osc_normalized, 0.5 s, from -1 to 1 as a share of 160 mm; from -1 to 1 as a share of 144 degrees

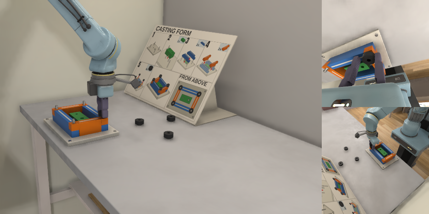R 492 -22 70, 1 0 -100, -19 -98 0, 36. Camera 87 -837 390, 57 76 -31, 81 -59 4

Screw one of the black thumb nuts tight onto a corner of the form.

[0.085, 0.010, -0.003, -0.004, 0.002, 0.359, -0.01]
